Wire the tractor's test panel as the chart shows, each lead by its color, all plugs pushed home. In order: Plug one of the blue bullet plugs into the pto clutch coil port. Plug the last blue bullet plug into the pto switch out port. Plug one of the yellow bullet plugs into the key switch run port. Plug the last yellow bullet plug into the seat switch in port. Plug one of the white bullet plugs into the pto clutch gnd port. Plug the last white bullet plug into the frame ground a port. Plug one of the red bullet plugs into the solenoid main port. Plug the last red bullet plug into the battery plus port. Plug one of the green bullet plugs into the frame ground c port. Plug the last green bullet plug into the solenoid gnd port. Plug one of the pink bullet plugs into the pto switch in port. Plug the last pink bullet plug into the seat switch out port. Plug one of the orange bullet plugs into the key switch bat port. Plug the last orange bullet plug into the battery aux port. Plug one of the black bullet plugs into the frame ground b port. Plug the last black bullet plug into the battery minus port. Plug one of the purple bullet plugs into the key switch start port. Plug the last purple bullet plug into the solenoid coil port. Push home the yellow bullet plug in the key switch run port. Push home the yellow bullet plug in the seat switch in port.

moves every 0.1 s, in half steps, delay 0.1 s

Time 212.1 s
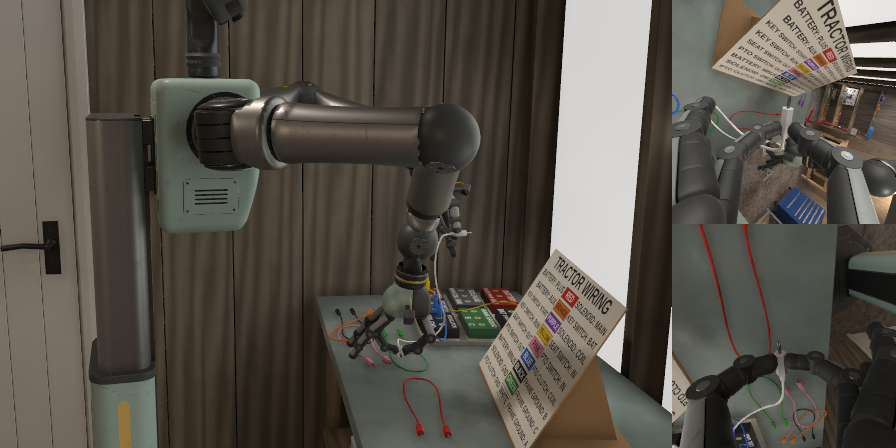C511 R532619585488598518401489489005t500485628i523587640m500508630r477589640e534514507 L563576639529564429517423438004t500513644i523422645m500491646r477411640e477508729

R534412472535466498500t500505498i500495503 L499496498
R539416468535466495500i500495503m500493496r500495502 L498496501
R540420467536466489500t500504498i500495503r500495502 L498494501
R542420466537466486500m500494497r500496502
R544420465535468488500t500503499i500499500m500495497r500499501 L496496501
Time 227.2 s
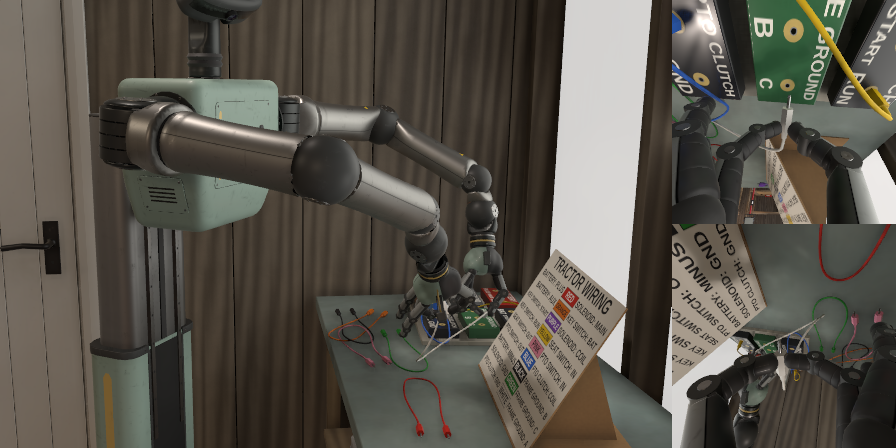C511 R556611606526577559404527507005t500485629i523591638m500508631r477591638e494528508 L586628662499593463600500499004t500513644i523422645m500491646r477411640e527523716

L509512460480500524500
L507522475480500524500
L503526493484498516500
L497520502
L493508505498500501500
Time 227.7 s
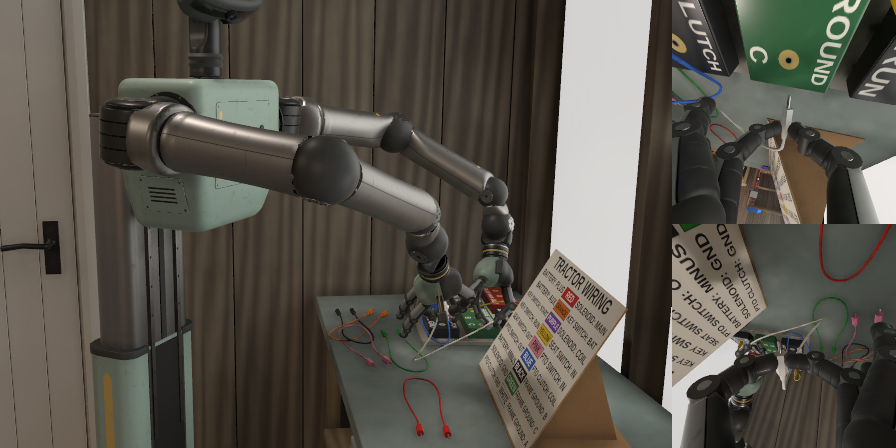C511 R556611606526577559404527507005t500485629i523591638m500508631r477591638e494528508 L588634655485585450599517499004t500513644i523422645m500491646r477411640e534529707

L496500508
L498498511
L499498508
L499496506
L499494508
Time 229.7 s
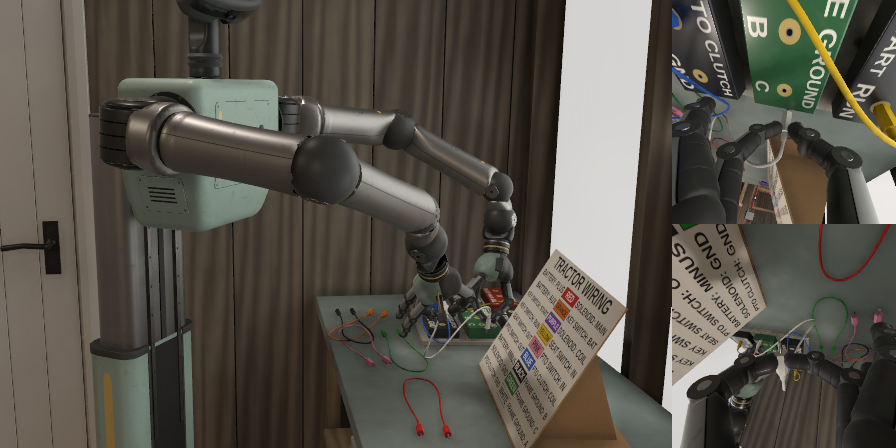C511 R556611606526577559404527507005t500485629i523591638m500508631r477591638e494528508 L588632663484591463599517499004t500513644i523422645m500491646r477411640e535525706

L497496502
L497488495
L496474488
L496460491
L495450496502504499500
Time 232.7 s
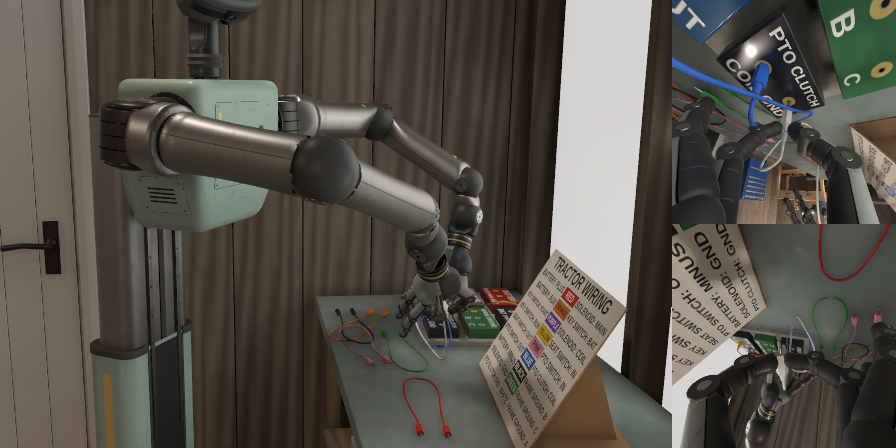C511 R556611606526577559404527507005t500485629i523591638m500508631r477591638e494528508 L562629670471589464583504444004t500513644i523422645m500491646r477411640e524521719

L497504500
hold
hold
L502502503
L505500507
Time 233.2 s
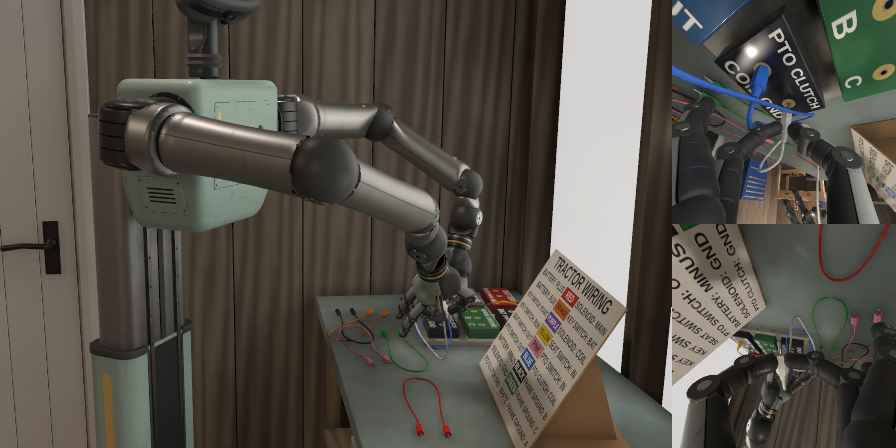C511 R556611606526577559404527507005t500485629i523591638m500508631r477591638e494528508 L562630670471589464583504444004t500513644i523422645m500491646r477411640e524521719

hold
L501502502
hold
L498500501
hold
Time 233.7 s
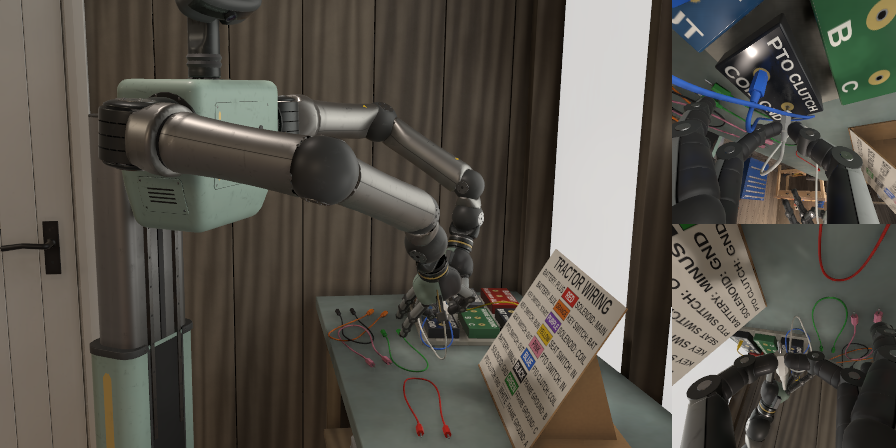C511 R556611606526577559404527507005t500485629i523591638m500508631r477591638e494528508 L563630671471589464583504444004t500513644i523422645m500491646r477411640e525522719

hold
L500506500503500500500
L499512498
L497516500503500500500
L497518500
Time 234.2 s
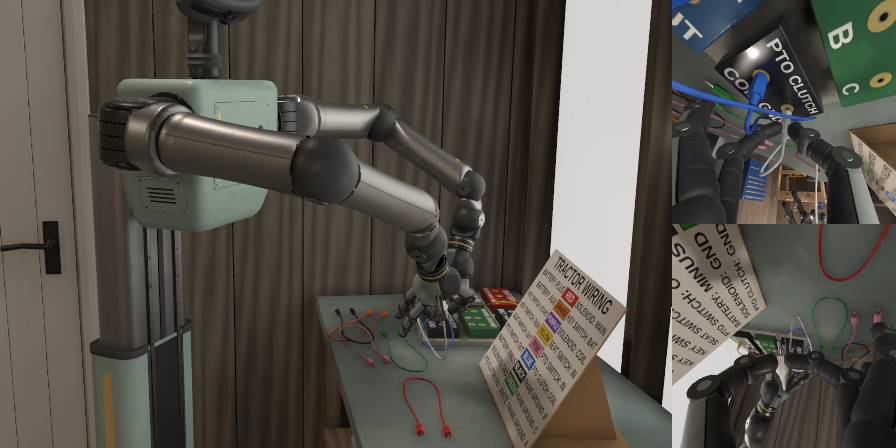C511 R556611606526577559404527507005t500485629i523591638m500508631r477591638e494528508 L563631671470589465583505444004t500513644i523422645m500491646r477411640e526522717

L496522501
L497522502
hold
hold
L494496499
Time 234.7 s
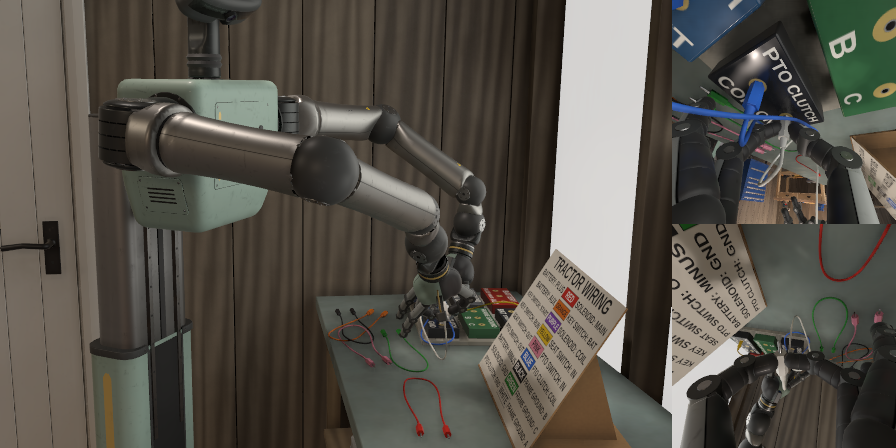C511 R556611606526577559404527507005t500485629i523591638m500508631r477591638e494528508 L563634671470589465582506444004t500512644i523422645m500491646r477411640e527523717

L496490501
L497490500
hold
hold
hold
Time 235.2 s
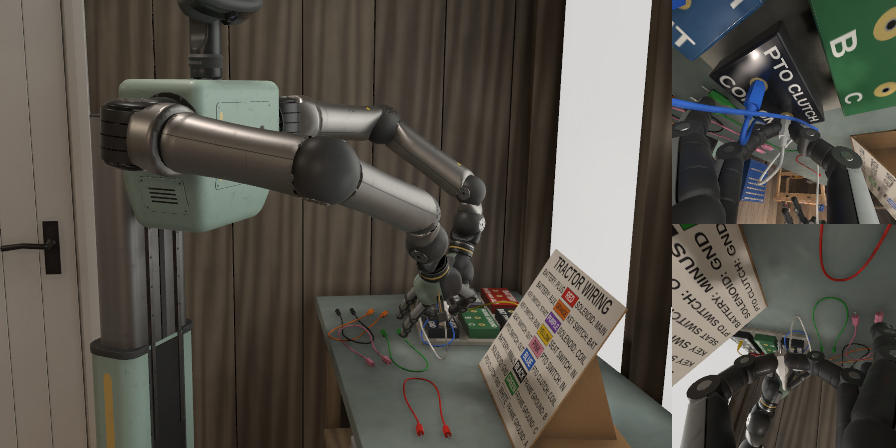C511 R556611606526577559404527507005t500485629i523591638m500508631r477591638e494528508 L563633671470589465583506444004t500513644i523422645m500491646r477411640e526523717

Lt500481490i500494497m500529482r500497498
Lt500495497i500485491m500509494r500494496
Lt500504501i500481489m500494500r500488491
Lt500506501i500484489m500492500
Lt500506501i500488491m500492501
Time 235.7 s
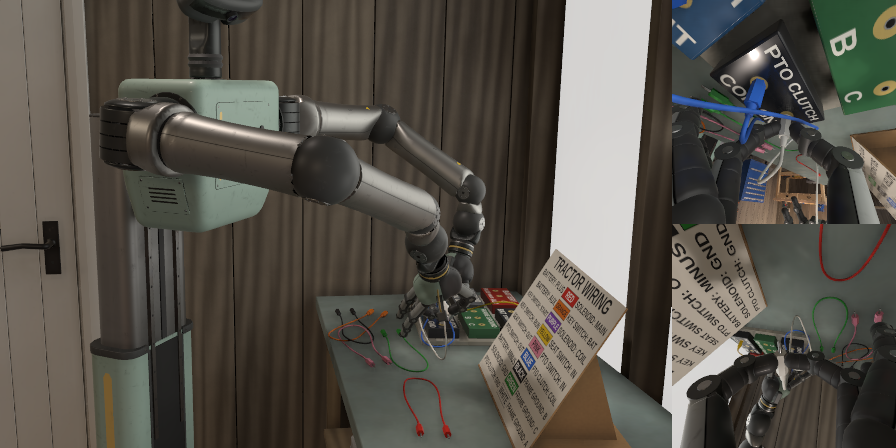C511 R556611606526577559404527507005t500485629i523591638m500508631r477591638e494528508 L563633671470589465583506444010t500515644i523406636m500488646r477404635e526522717

Lt500504501
Lt500501500i500496496m500499500r500496496
Li500497497
Lm500501500r500496496
Li500497498
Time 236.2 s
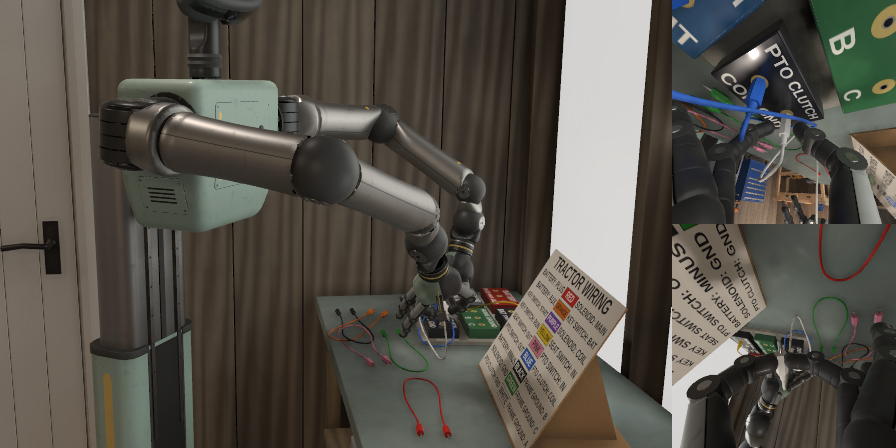C511 R556611606526577559404527507005t500485629i523591638m500508631r477591638e494528508 L563633671470589465583506444019t500519645i523401632m500482646r477401632e526522717

Lr500496496
Li500497497
hold
L497498500502502499500
L496494498510502498500
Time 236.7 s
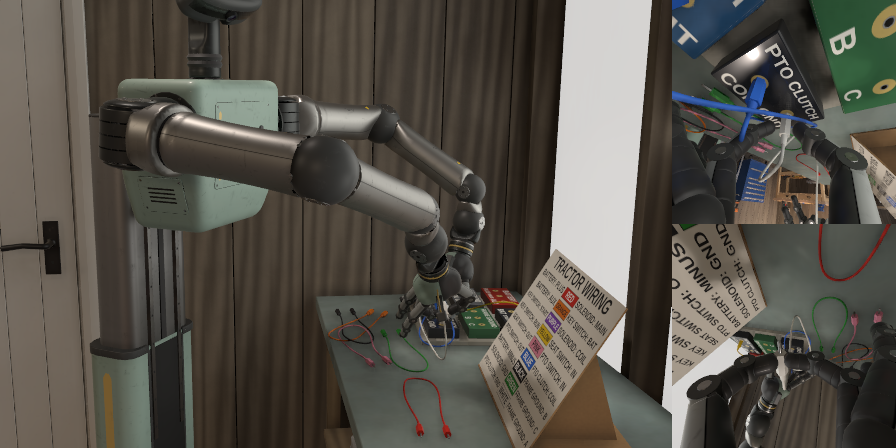C511 R556611606526577559404527507005t500485629i523591638m500508631r477591638e494528508 L563633671470589465582506444018t500519645i523398629m500483646r477401633e526522717

L495490493518500495500r500496496
L495490493514500495500
L496494498
Lr500496496
hold
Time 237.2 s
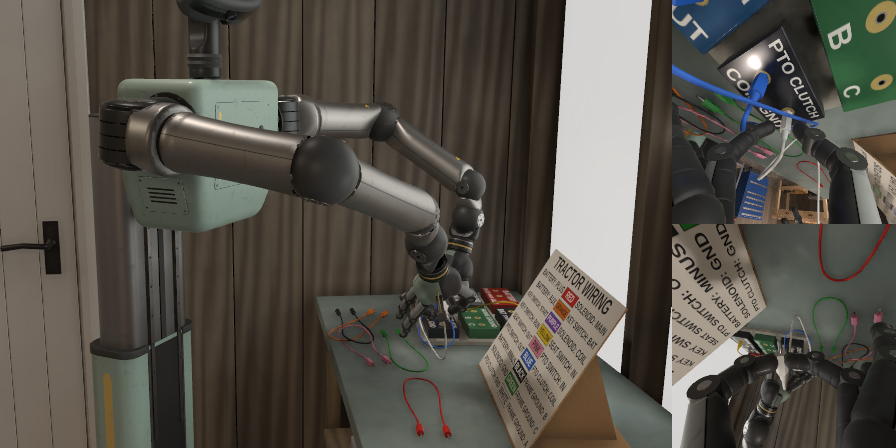C511 R556611606526577559404527507005t500485629i523591638m500508631r477591638e494528508 L563632671473593474582509444018t500519645i523397629m500483646r477402633e526521717

Lt500499500m500501500
Lt500495500m500505500
hold
Lm500505500
Lm500505500
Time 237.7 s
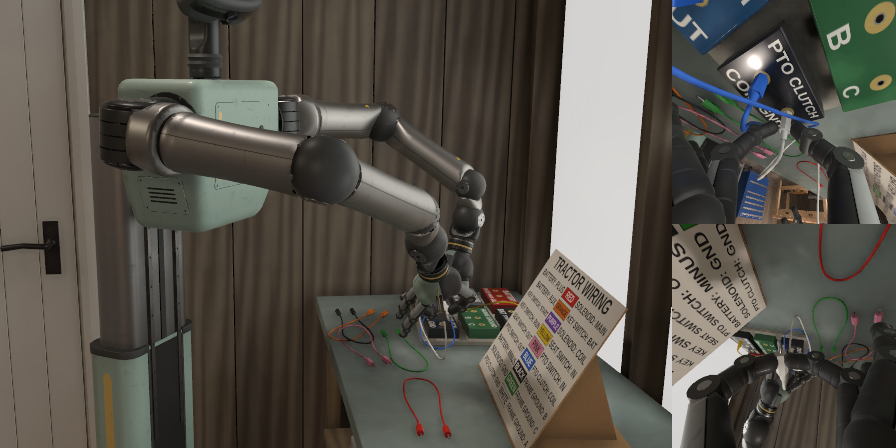C511 R556611606526577559404527507005t500485629i523591638m500508631r477591638e494528508 L563632671472593474582509444010t500515645i523397629m500488647r477402633e527521717

Lt500501500m500505500
Lt500495498i500501501m500508497r500496496
Lt500483493i500505504m500523488r500498499
Lt500473486i500506505m500536476r500501501
Lt500471484i500506505m500539472r500505504
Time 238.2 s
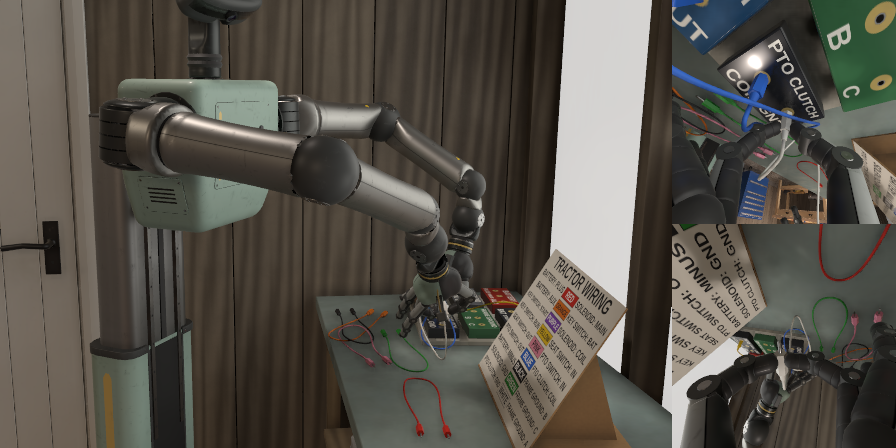C511 R556611606526577559404527507005t500485629i523591638m500508631r477591638e494528508 L563632671472593474582509444005t500513645i523401632m500491646r477401633e527521717

Li500506505r500507505
Li500506505r500507505
Li500507505r500505503
Li500507504r500506504
Li500507504r500506504
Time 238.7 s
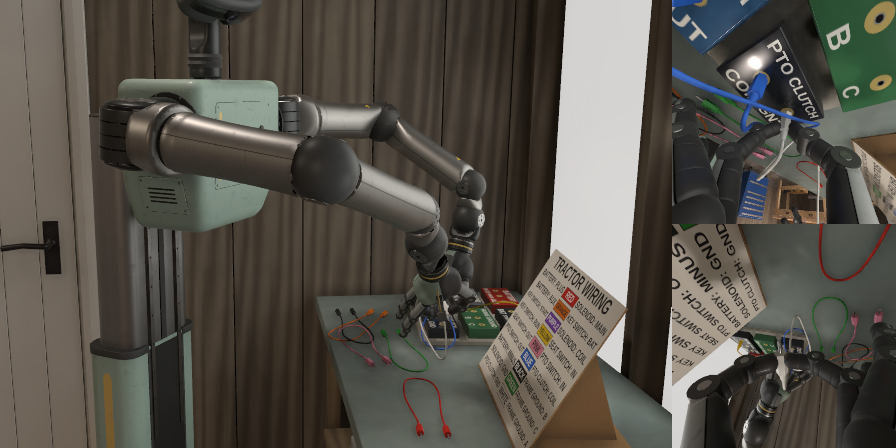C511 R556611606526577559404527507005t500485629i523591638m500508631r477591638e494528508 L563632671472593474582509444004t500512644i523410639m500491646r477411639e527521717

Li500507504r500506504
L496500498i500507504r500503502
L496504498
hold
L498502501i500503501r500499499
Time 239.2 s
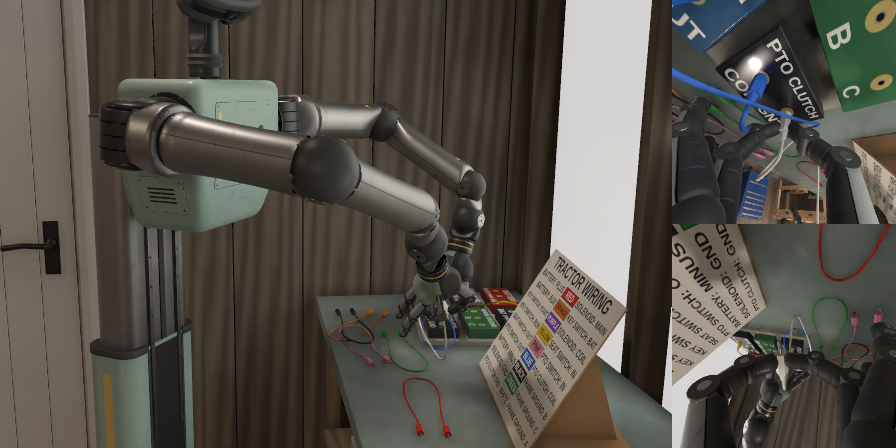C511 R556611606526577559404527507005t500485629i523591638m500508631r477591638e494528508 L563632670473593474582508444004t500512644i523419644m500490646r477415643e527521717

hold
L496504501
L496512501i500502501r500502501
L496520501
hold
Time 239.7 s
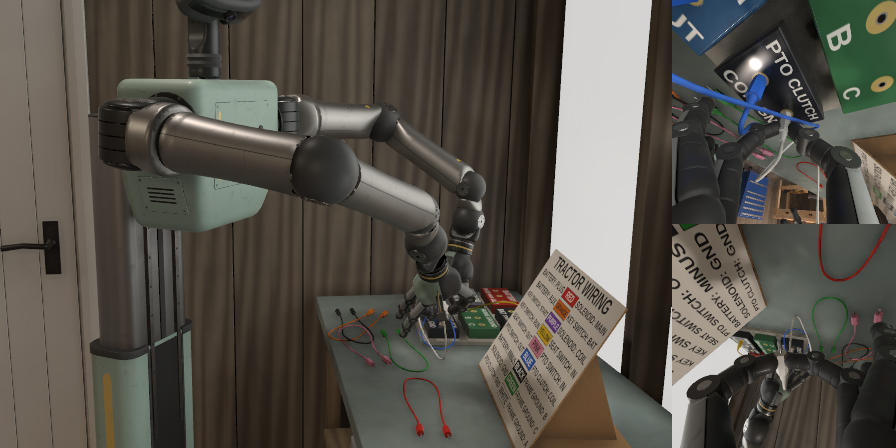C511 R555611606526577559404527507005t500485629i523591638m500508631r477591638e494528508 L563633670473592473582508444004t500512644i523422645m500490646r477416643e527522716

Lm500539473r500502501
L496504501
L494496502
L496496501r500502501
hold
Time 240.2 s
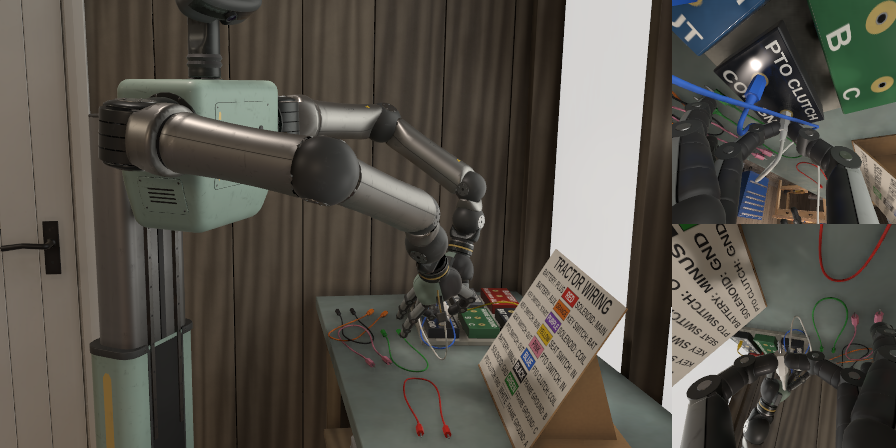C511 R556611606526577559404527507005t500485629i523591638m500508631r477591638e494528508 L563633670472592474582509444004t500512644i523423645m500490646r477418644e527522716

hold
hold
Lt500474485i500499500
Lt500481490i500493497m500529482r500495497
Lt500496498i500486492m500509495r500485491
Lt500507501i500480487m500493500r500484490
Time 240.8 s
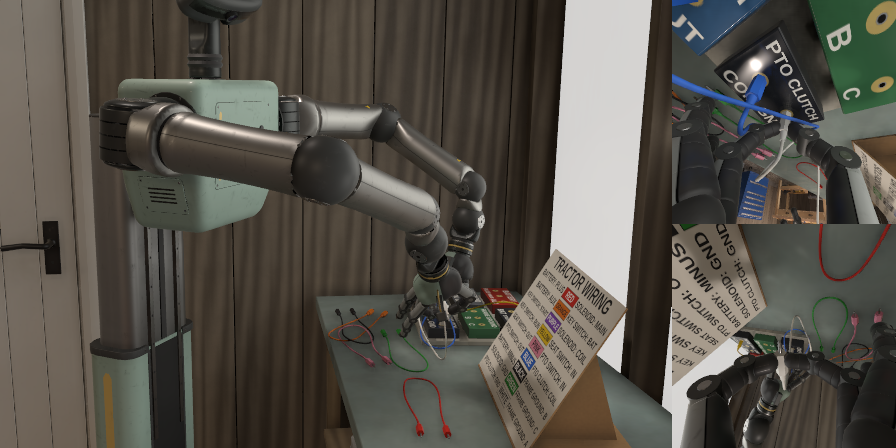C511 R556611606526577559404527507005t500485629i523591638m500508631r477591638e494528508 L563633670472593474582509444005t500513644i523417643m500490646r477414641e527522717

Lt500508501i500483488m500491501r500488491
Lt500508501i500488491m500490501r500493494
Li500493494m500494501
Lt500502500m500498500
L497494500m500501500
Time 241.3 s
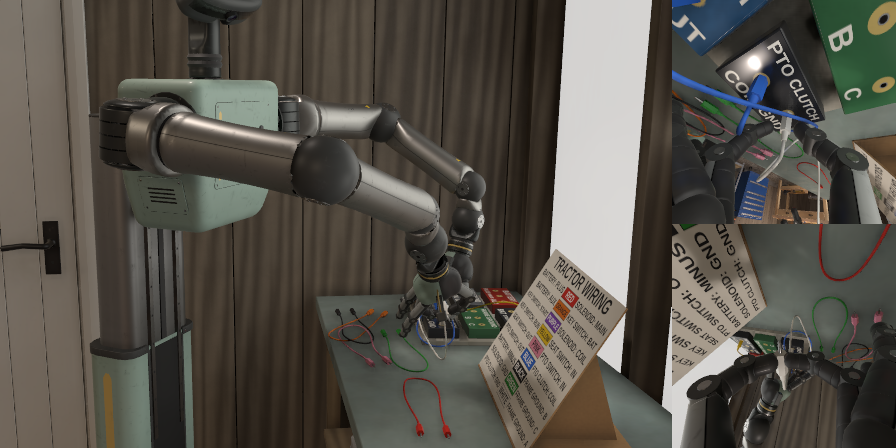C511 R556611606526577559404527507005t500485629i523591638m500508631r477591638e494528508 L563633671472592474582509444023t500521645i523398629m500480647r477404635e527522717

L501470504t500499500
L504438509
L508408511497504500500
L509394506493508497500
L507406478483522493500
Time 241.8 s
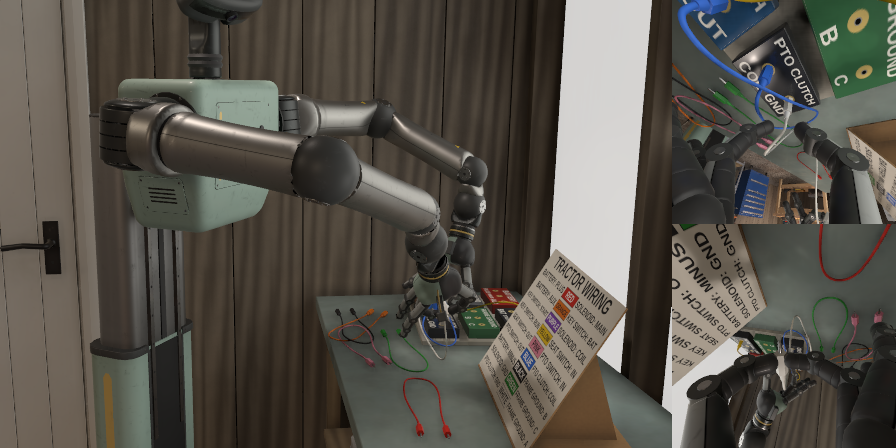C511 R556611606526577559404527507005t500485629i523591638m500508631r477591638e494528508 L565618673473592473581507442021t500520645i523397629m500482647r477404635e522517721

L500432451475534488500
L499458435470540485500
L497474429466544482500
L495484430464544479500
L494486431463542475500
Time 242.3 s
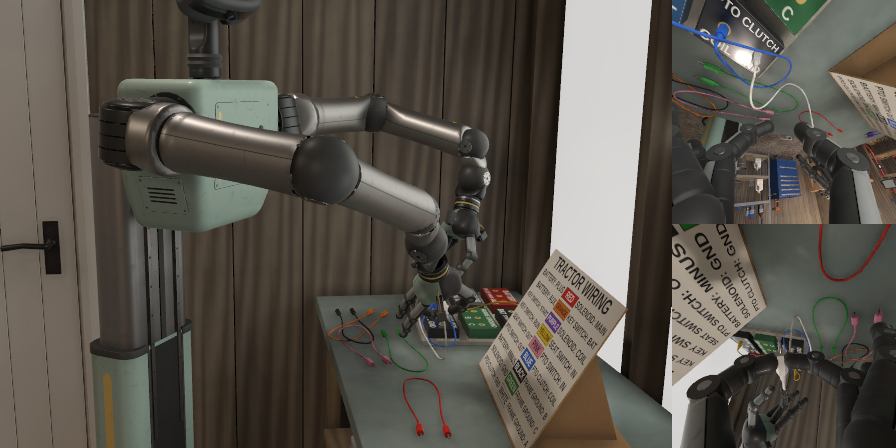C511 R556611606526577559404527507005t500485629i523591638m500508631r477591638e494528508 L566604658473587458557479420021t500520645i523397629m500482647r477404635e522516722

L493486434463540472500
L491484435463540472500
L493486434465540471500e508500497
L495486430464538469500e509498492
L493486427464534466500
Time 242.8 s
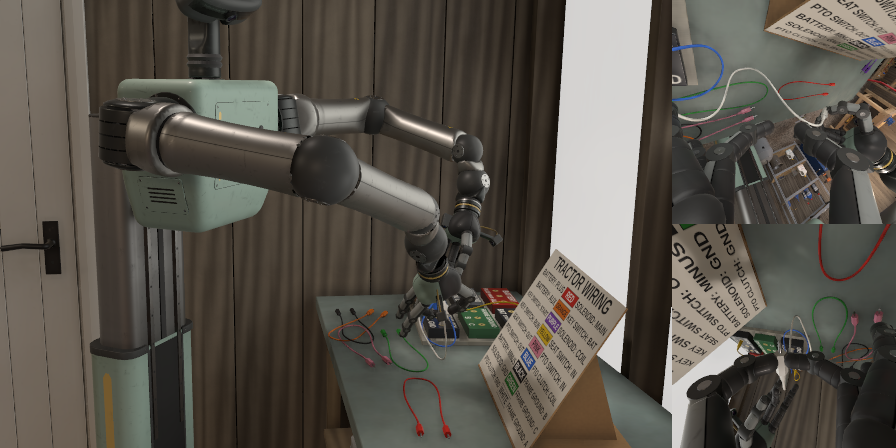C511 R556611606526577559404527507005t500485629i523591638m500508631r477591638e494528508 L564600637475575439509439422021t500520645i523397629m500482647r477404635e522517721

L487490426466532465500
L473502426470528467500
L459514431475522471500
L453522450485512481500
L458524471
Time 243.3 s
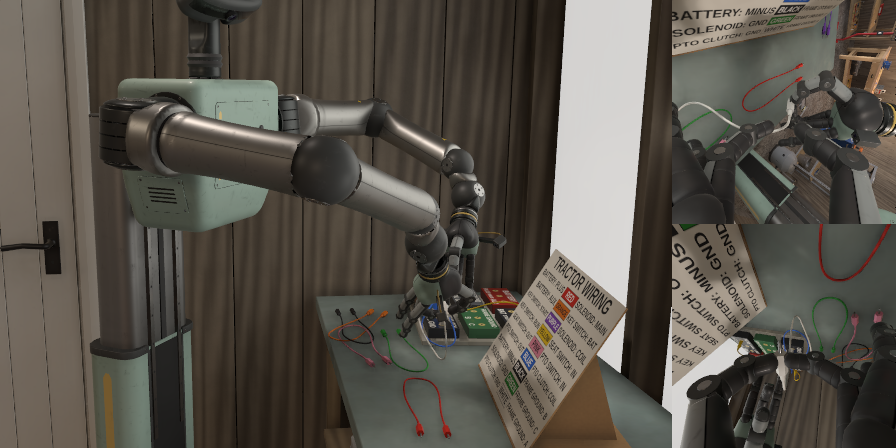C511 R556611606526577559404527507005t500485629i523591638m500508631r477591638e494528508 L558601620477565427475424440021t500520645i523397629m500482647r477404635e522520721

L475514488
L491504497
L497500500500500500500
hold
hold
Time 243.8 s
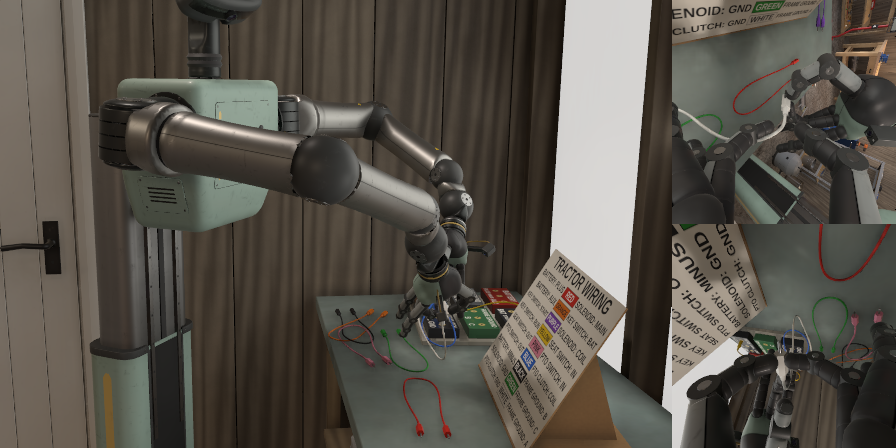C511 R556611606526577559404527507005t500485629i523591638m500508631r477591638e494528508 L554604618478564427474423441021t500520645i523397629m500482647r477404635e522521721

L497504492500502500500
L499510484499504498500
L501516477498506497500
L502518472497506495500
L500516476498504497500
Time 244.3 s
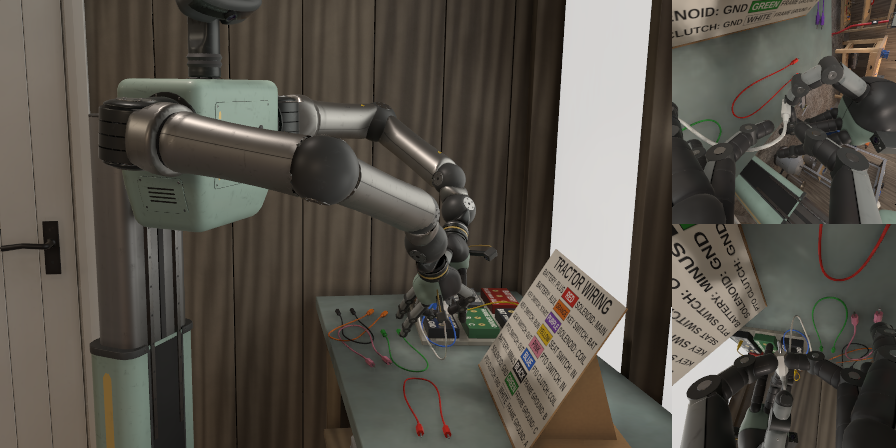C511 R556611606526577559404527507005t500485629i523591638m500508631r477591638e494528508 L555607613476563426470423444021t500520645i523397629m500482647r477404635e526522717

L499510484
L497502492
hold
hold
L498500497t500497500m500503500r500493494
L497500495t500495500m500505500
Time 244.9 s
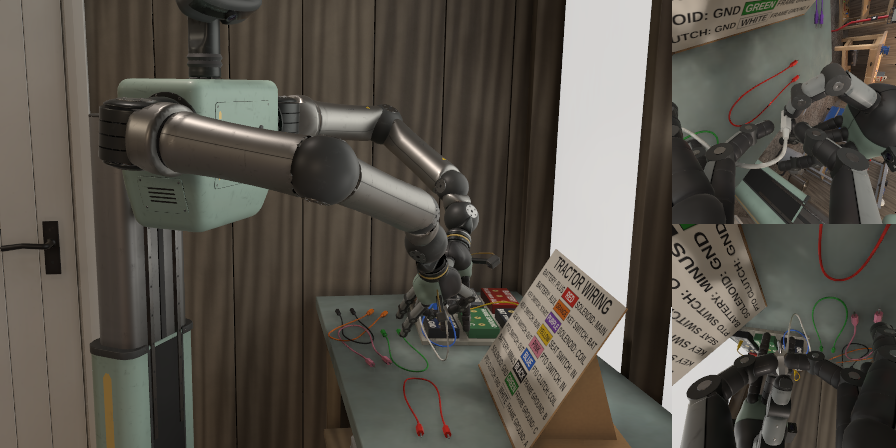C511 R556611606526577559404527507005t500485629i523591638m500508631r477591638e494528508 L555609611476563426470423444021t500520645i523397629m500482647r477404635e528523715

Lm500505500
Lt500495500m500505500
Lt500495500m500505500
Lt500499500m500505500
Lt500501500m500502500
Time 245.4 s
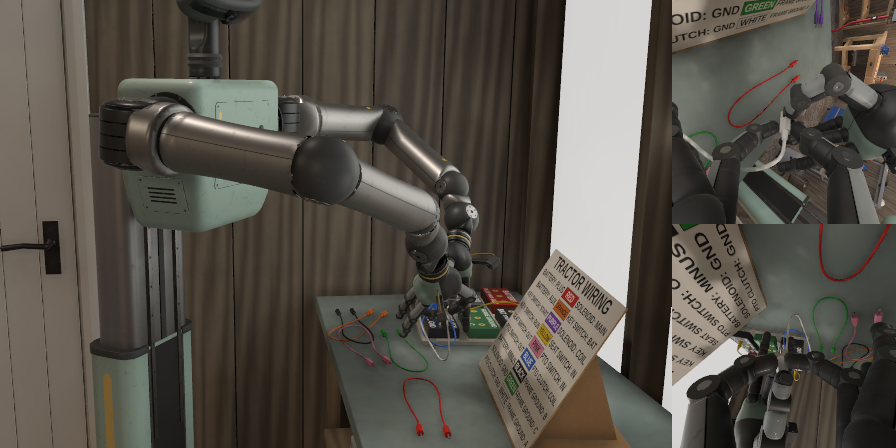C511 R556611606526577559404527507005t500485629i523591638m500508631r477591638e494528508 L555609611476563426470423444009t500515645i523397629m500488647r477399631e528523715

Lt500489495i500503503m500516492r500500499
Ri500501499r500501499 Lt500477489i500505504m500531482r500502502
Lt500470484i500506505m500540472r500505504
Li500506505r500506505
Ri500501500 Li500506505m500539473r500507505
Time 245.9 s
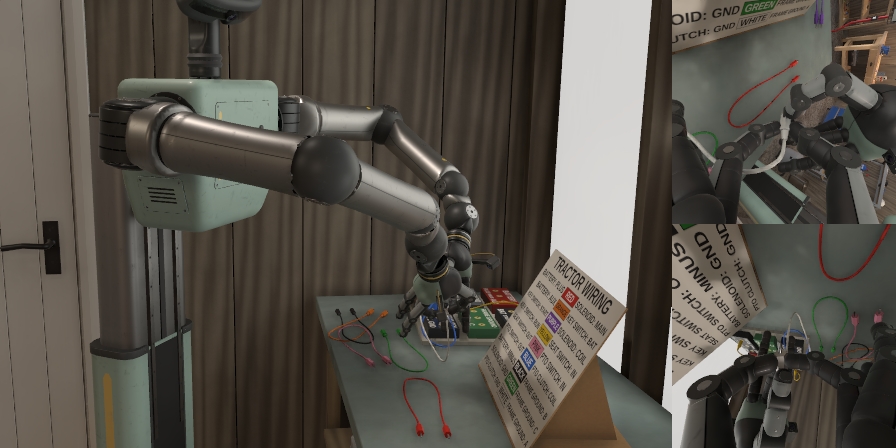C511 R556611606526577559404527507005t500485629i523592637m500508631r477592637e494528508 L555609611476563426470423444004t500512644i523402633m500490646r477403634e528523715

Li500507505r500506505
Li500507505
Li500507504r500504502
Li500507504r500502501
Li500507504
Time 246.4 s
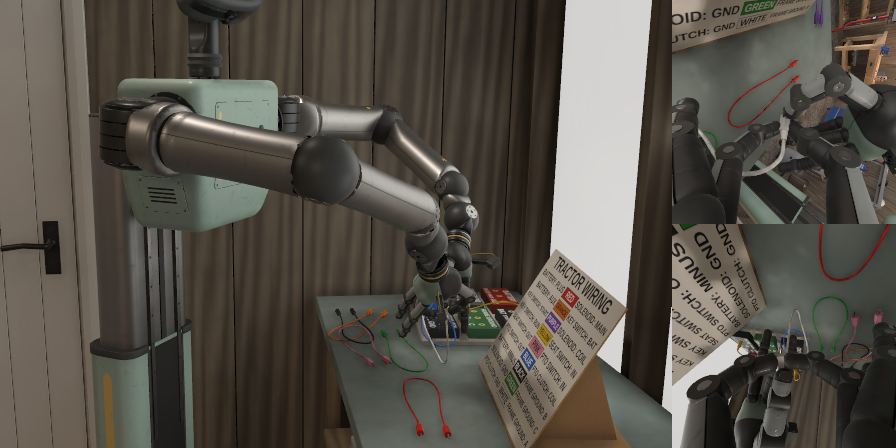C511 R556611606526577559404527507005t500485629i523593637m500508631r477592637e494528508 L555609611476563426470423444004t500512644i523412640m500490646r477413641e528523715

Li500507504
Rt500501499m500497498r500501500 Li500507503
Rt500501500m500499500
Rt500499500m500501500r500499500
Rr500499500
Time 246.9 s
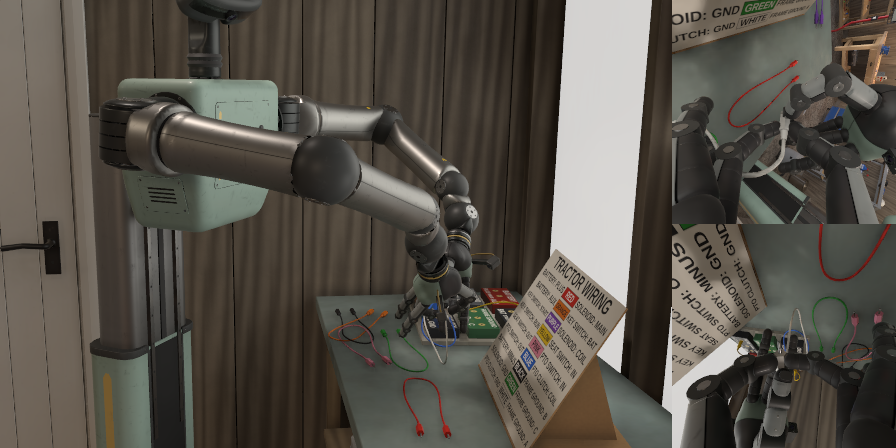C511 R556611606526577559404527507006t500485629i523593637m500508631r477593637e494528508 L555609611476563426470423444004t500512644i523422645m500490646r477415643e528523715

Rt500499500m500501500
Rt500498500m500502500
Rt500497500m500503500
Rt500494500i500503498m500508500r500503498
Rt500494500i500506495m500509500r500506496
Rt500497500i500507494r500506496
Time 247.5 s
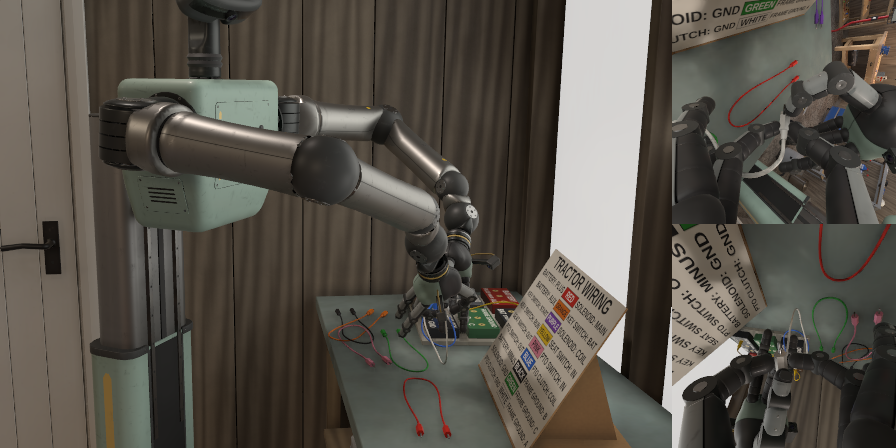C511 R556611606526577559404527507018t500479629i523595635m500515631r477595635e494528508 L555609611476563426470423444004t500512644i523422645m500490646r477415643e528523715

Ri500507495r500506496
Rt500501500i500505496r500505496
R497496495r500504497
R493490473
R488482445i500501499
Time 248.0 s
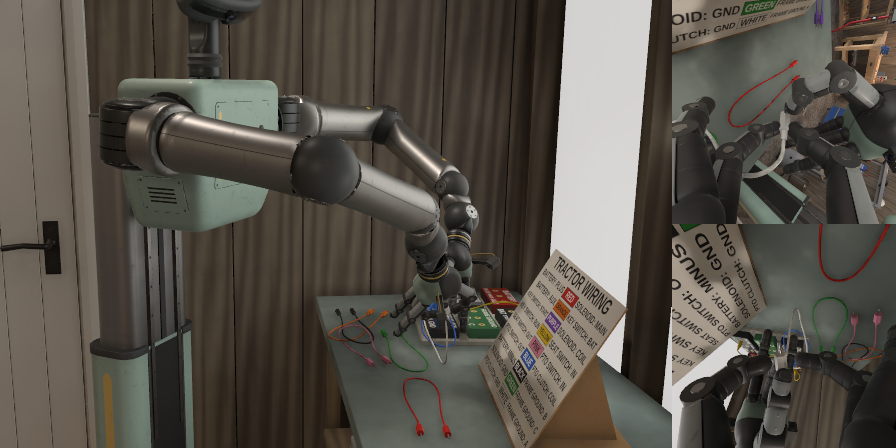C511 R555611604526577559404527507022t500479629i523602630m500519631r477603629e493527506 L555609611476563426470423444004t500512644i523422645m500490646r477415643e528523715

R482464418496502501500e469458446
R473446402490504500500 L497496500
R468432405482506498500 L503490518503494505500
R462430414476508500500 L511482541508486511500
R458436415470510499500 L520472564514476520500
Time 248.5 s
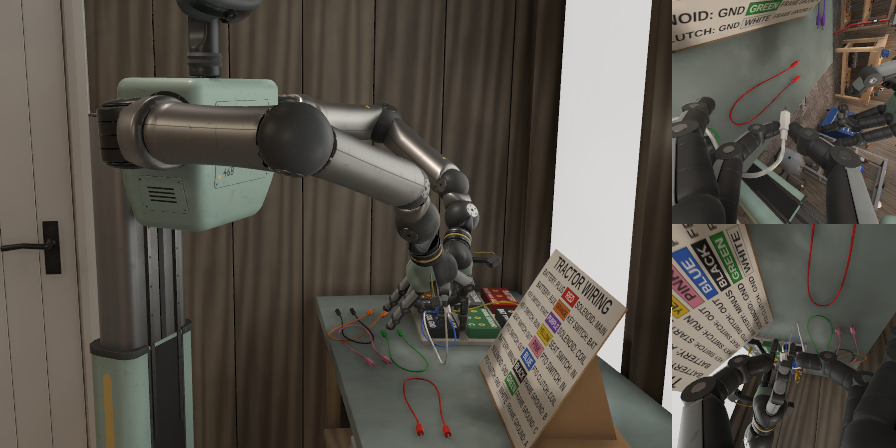C511 R549596580529583547405529508022t500479629i523603629m500519631r477603629e482511491 L556607615477564427476424440004t500512644i523422645m500490646r477415643e526522718

R455454412469512497500 L524468573518468526500
R454472406467512498500e466436482 L525470575522462531500
R454484398466514500500 L525474571523458533500
R452492397464514498500 L524480569523454533500
R452498397466512497500 L522484567522454531500
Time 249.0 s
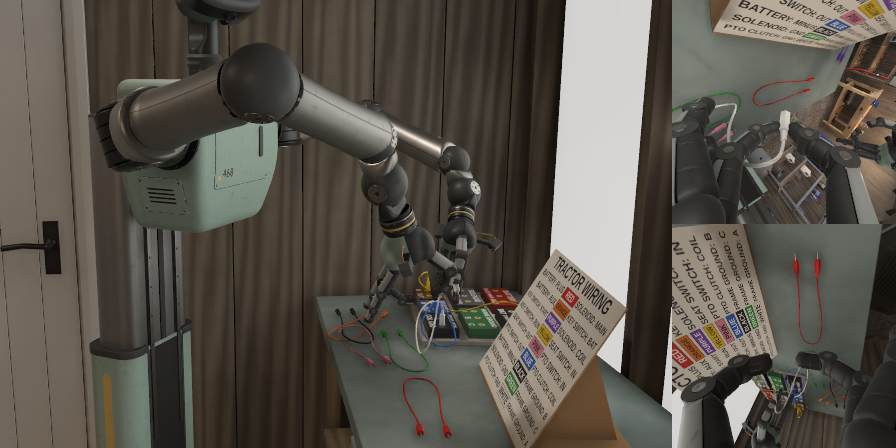C511 R537589554535592517407534510022t500479629i523603629m500519631r477603629e472496485 L564601635483572433521436426004t500512644i523422645m500490646r477416643e517520726

R450500396470512499500 L524490566522452531500
R451500395473510499500e462474480 L522496567520450532500
R461500415480508499500e466480482 L520498564519450531500
R472498442487506499500e475496486 L522498563519448528500
R484500470493502500500 L522500563517448527500
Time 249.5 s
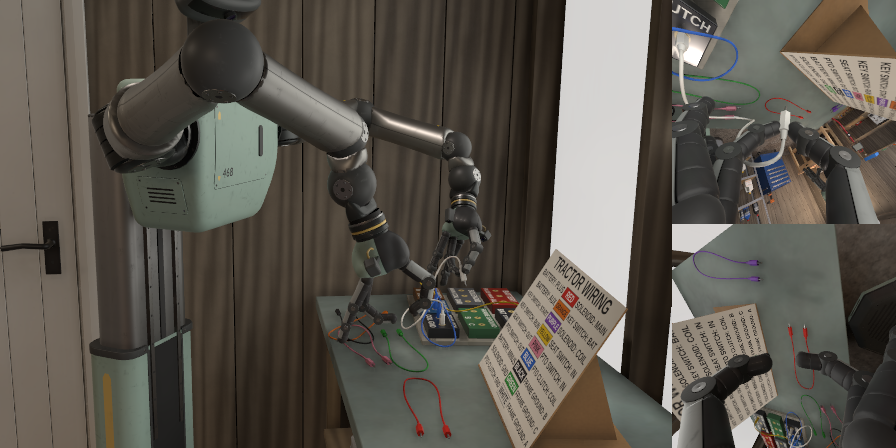C511 R526590530537593495408538510022t500479629i523603629m500519631r477603629e462492479 L571600653491580441570463439004t500512644i523422645m500490646r477416643e512519729

L522500563516446526500
L522500563516446526500
R497498500 L521500566514446524500
L521500566513446522500
L521500566513444522500
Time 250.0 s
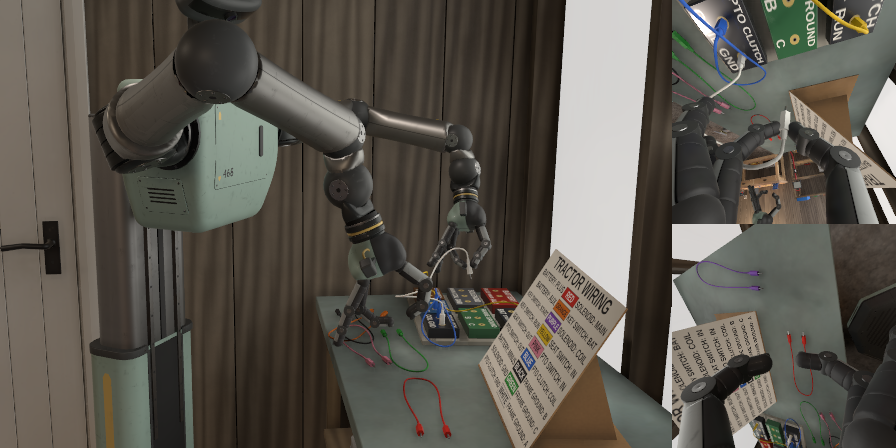C511 R526590529537593493408538509022t500479629i523603629m500519631r477603629e461492478 L578601672499587450597489479004t500512644i523422645m500490646r477416643e509519731

L524500569512444521500
L525502571510446518500
L524514573509448516500
L524530569508450514500
L518562551506460513500
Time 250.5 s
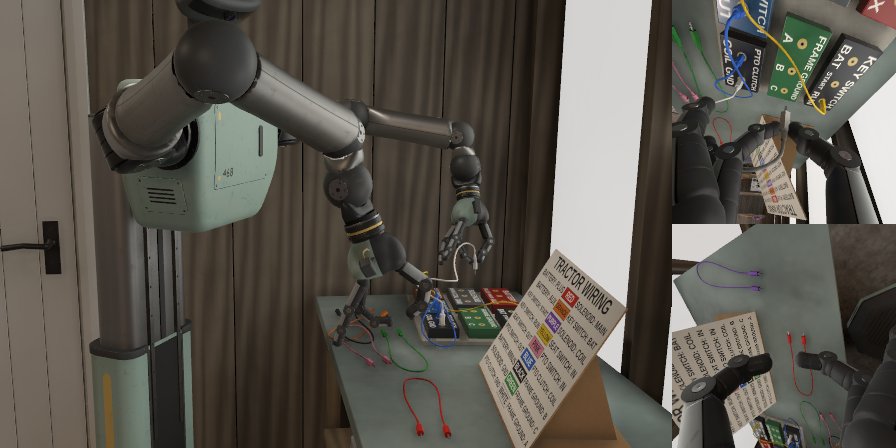C511 R526590529537593493408538509022t500479629i523603629m500519631r477603629e461492478 L586605691507591460595506530004t500512644i523422645m500490646r477416643e509520731

L508588529506470508500e521506488
L502582510504484502500e519504489
L498558501502494499500
L496530498
L494510499
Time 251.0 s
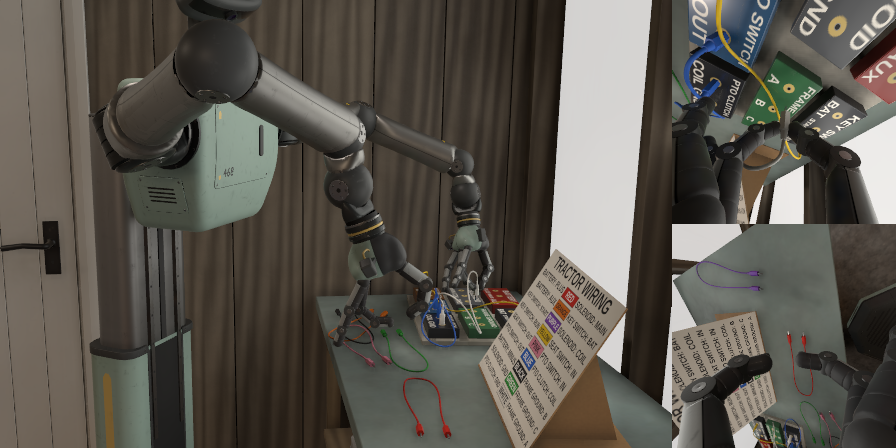C511 R526590529537593493408538509022t500479629i523603629m500519631r477603629e461491478 L587623695509592463590509543004t500512644i523422645m500490646r477416643e513521729

hold
hold
hold
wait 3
L496502501502500499500
L497508502503500498500
